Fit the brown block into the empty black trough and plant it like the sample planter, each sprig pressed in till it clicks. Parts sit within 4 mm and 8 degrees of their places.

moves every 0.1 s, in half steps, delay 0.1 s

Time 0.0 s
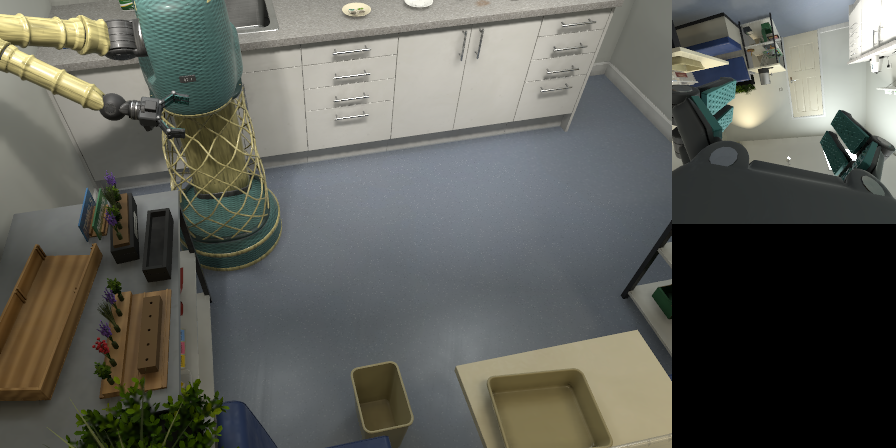C548 R374766609597525507504458591112e217691623

hold
B500500503
B500500511
R502500500 B500500523
B500500534
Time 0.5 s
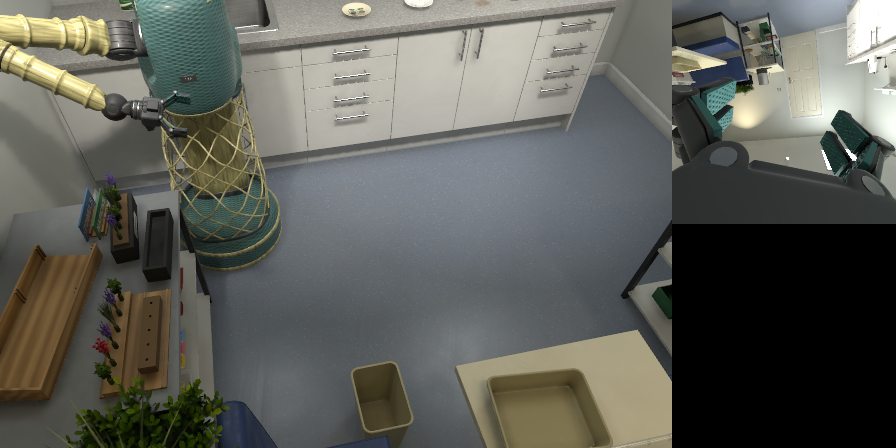C548 R378766610596524510501458591112e221691618

B500500543
R504500501 B500500552
B500500560
R504500501 B500500567
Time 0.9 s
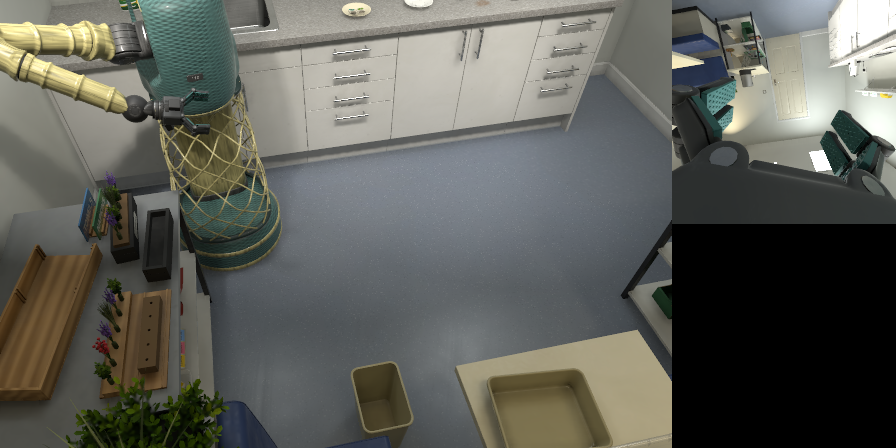C548 R397766616594524525486458590112e240691599

B500500572
B500500576
B500500577
B500500577
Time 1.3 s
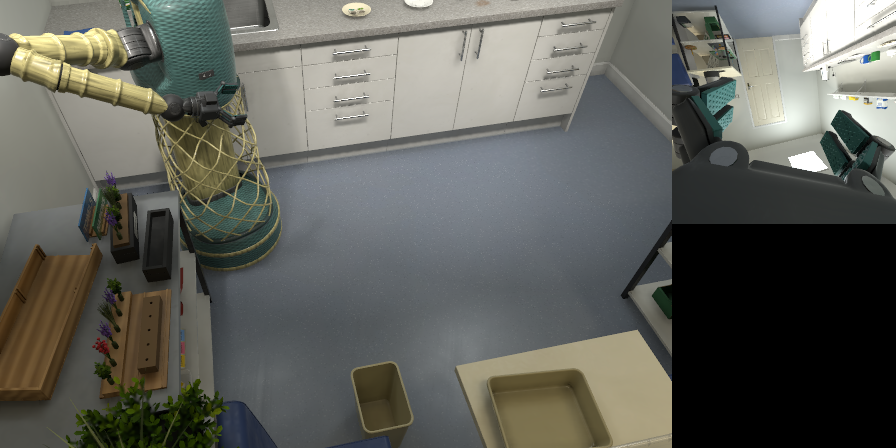C548 R423766630585524546466458584112e274691578

B500500575
B500500571
B500500567
B500500560
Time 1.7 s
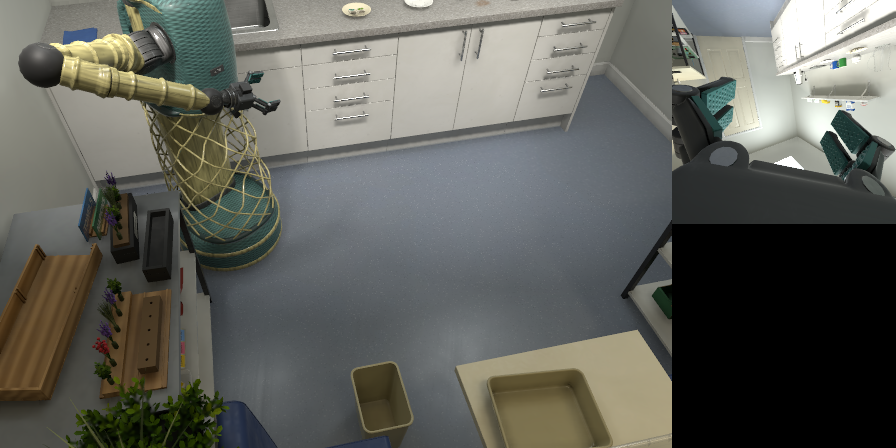C548 R444767649573525564449458575112e310691565

B500500552
B500500543
R498498500 B500500533
B500500523
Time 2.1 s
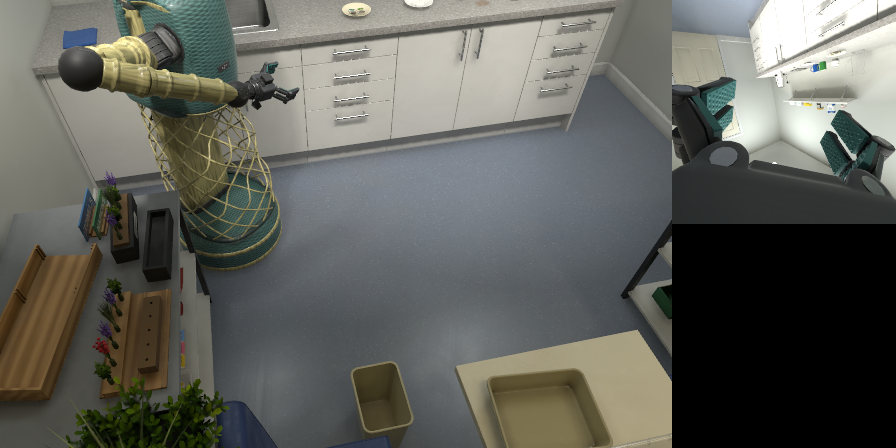C548 R455766663564525573439458567112e334691562

R498500500 B500500512
R498500498 B501500503
B505500499
B510500499
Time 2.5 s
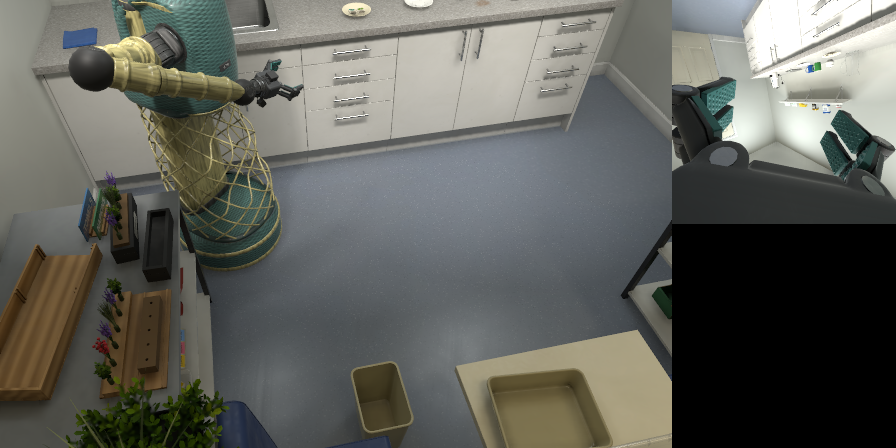C548 R457766664562524574437458566112e338691561

B514500499
B518500499
R500500502 B523500500
B528500500
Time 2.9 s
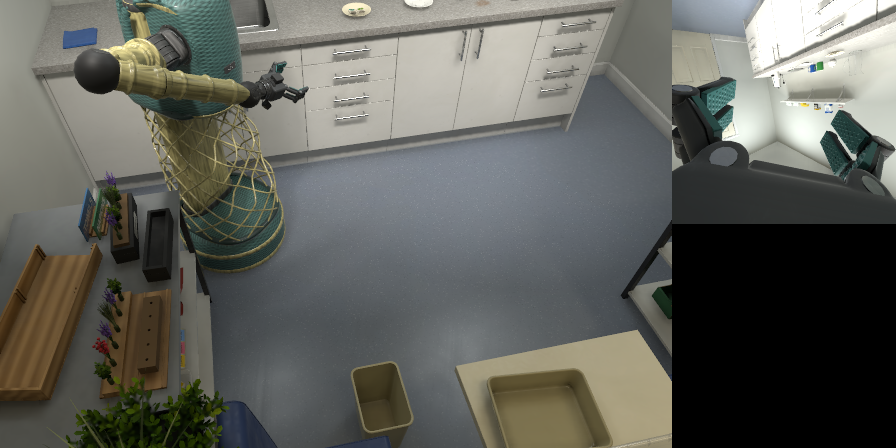C548 R463766660562524574437458566112e344691557

B533500499
B537500499
B540500500
B544500500
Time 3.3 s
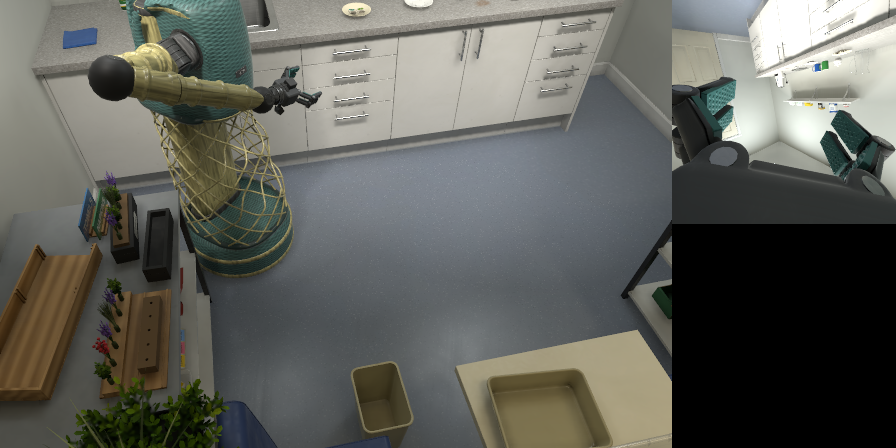C548 R477766651562524574438458566112e357691548

B548500499
B552500499
B555500500
B558500500
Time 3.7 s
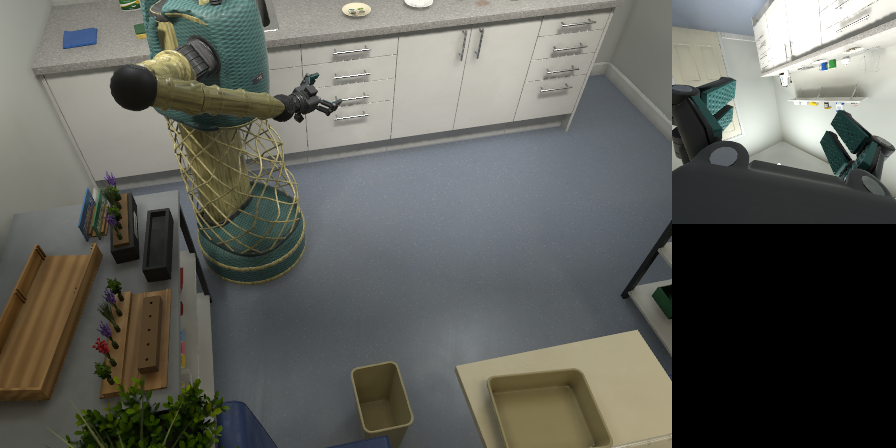C548 R496766638562524574438458566112e376691536

B561500499
B564500499
B566500499
B568500499
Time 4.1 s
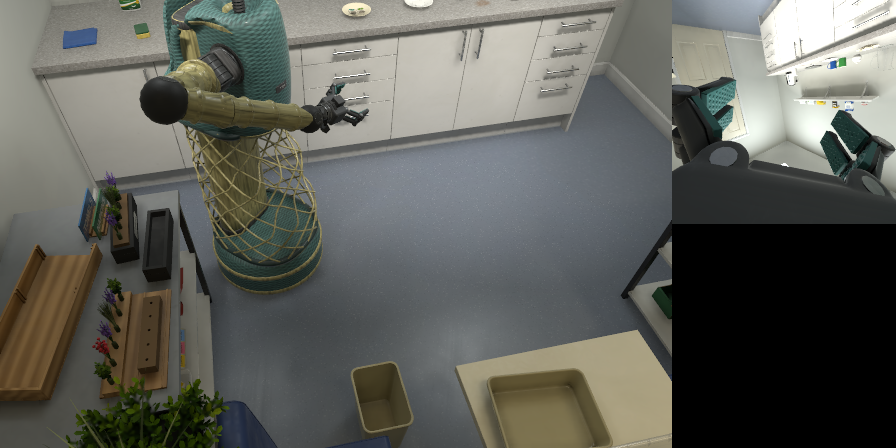C548 R519766623563524574438458566112e399691520

B569500499
B571500499
B572500499
B573500499
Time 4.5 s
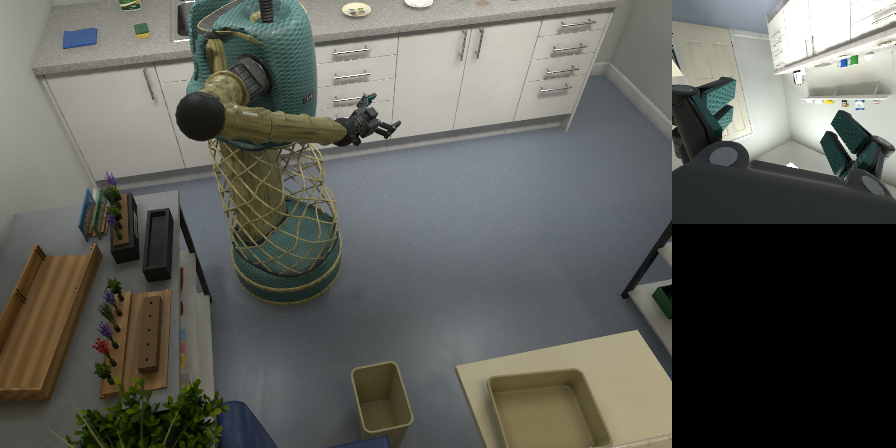C548 R545766605563524574438458566112e425691503

B574500500
B574500499
B573500499
B573500499
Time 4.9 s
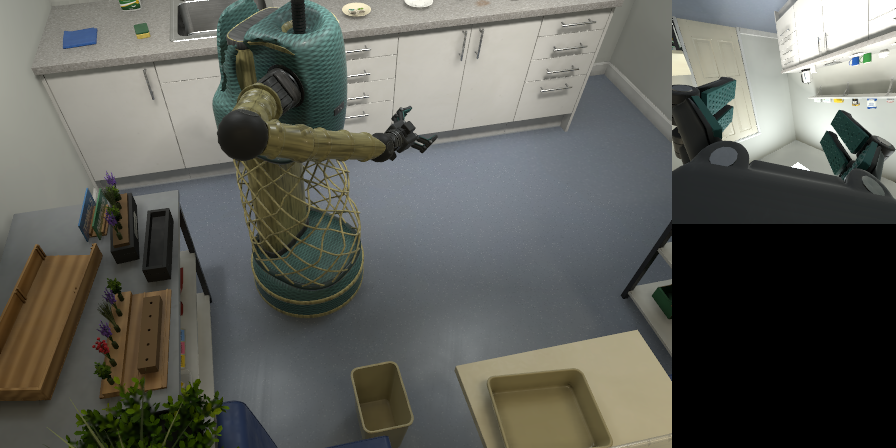C548 R572767587563524574438458567112e452691485

B572500499
B571500499
B570500500
B569500500
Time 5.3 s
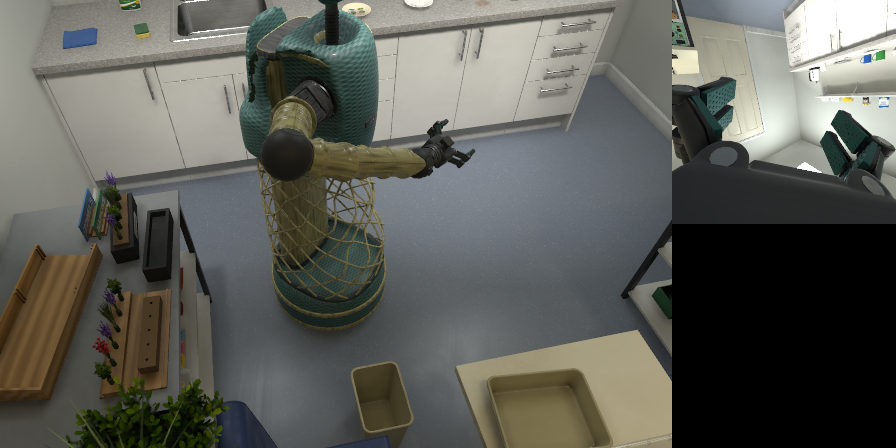C548 R598766569563524574438458567112e478691467

B567500499
B565500499
B562500499
B559500499
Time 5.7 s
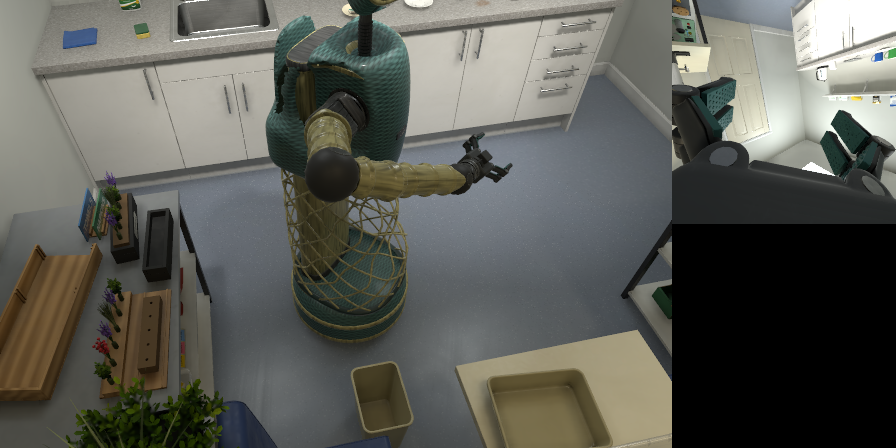C548 R622767553563524574438458567112e501691451

B556500499
B553500500
B550500500
B546500499
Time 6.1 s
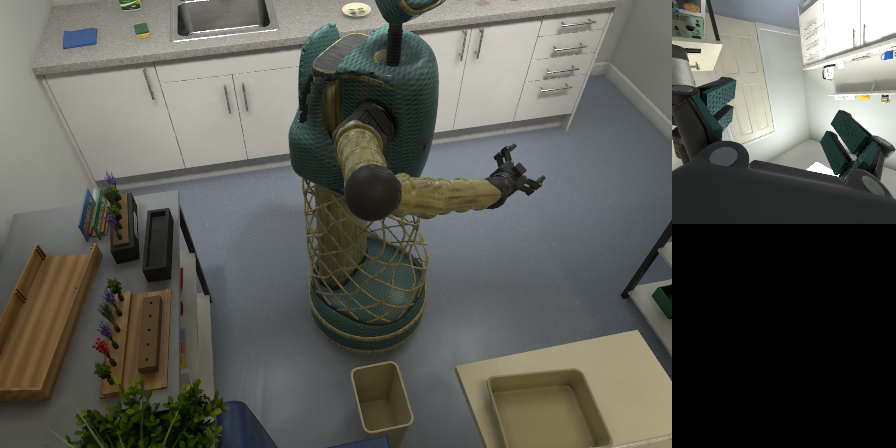C548 R642767539563524573439458567112e521691438

B543500499
B539500500
B534500500
B530500500
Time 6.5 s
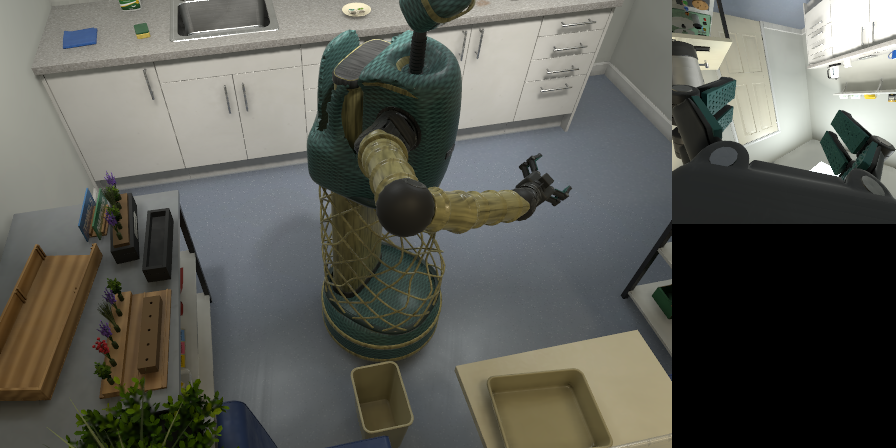C548 R657767529563524573439458567112e535691429

B526500500
B521500500
B516500500
B512500500
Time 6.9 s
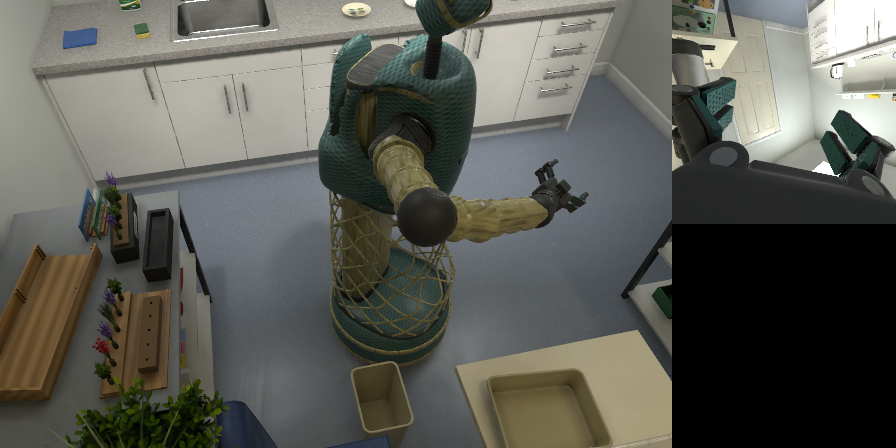C548 R665767524563524573439458567112e543691423

B507500500
B502500499
B500500496
B500500491
